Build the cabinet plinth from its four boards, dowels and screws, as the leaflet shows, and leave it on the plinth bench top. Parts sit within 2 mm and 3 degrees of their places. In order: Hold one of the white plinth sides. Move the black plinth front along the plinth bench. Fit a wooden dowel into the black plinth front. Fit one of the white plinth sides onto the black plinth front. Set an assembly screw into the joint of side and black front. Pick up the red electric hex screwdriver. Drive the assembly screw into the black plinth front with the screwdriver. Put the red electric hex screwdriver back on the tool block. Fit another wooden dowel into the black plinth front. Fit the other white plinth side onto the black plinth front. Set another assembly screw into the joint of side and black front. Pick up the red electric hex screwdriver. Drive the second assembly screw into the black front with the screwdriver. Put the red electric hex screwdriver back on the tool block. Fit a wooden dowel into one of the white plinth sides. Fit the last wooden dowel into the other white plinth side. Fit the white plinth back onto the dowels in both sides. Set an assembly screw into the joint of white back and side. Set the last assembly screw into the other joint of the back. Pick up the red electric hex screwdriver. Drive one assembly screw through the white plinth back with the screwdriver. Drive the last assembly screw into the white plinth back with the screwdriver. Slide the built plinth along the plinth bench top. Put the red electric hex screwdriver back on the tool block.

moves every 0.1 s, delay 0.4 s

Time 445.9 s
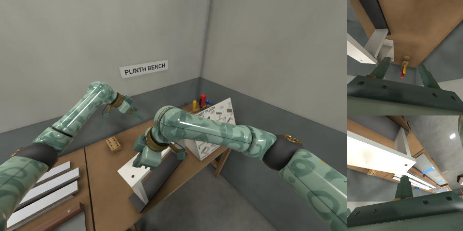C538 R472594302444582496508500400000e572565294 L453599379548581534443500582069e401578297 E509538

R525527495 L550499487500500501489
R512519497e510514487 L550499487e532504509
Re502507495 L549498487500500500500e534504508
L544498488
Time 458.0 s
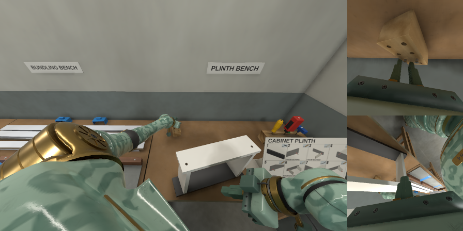C539 R539604283452583530448500415000e611572212 L506661421537569562415498552018e452598328 E546539

L500492499
L500486500
L500483500
L500483500
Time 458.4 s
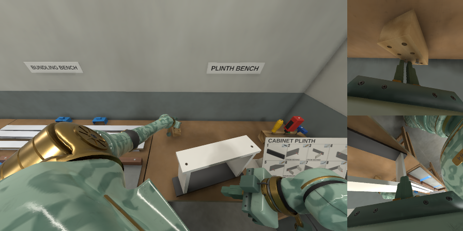C539 R539604283452583530448500415000e611572212 L506661421537569562415498552008e453598328 E546539

L500483500
L500483499
L500483499
L500484500
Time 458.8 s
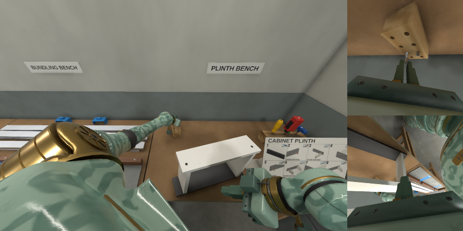C539 R539604283452583530448500415000e611572212 L506654421537569562415498552008e449597328 E546539

L500490500
hold
L500499500
hold
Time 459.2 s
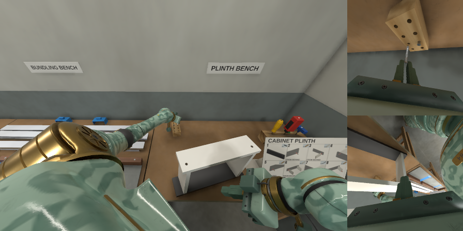C539 R539604283452583530448500415000e611572212 L507648421537569562415498552008e447596329 E546539

L500497499
L503484496500503499500
L505469493500505497500
L507457491499507496500
L509450490499509496500
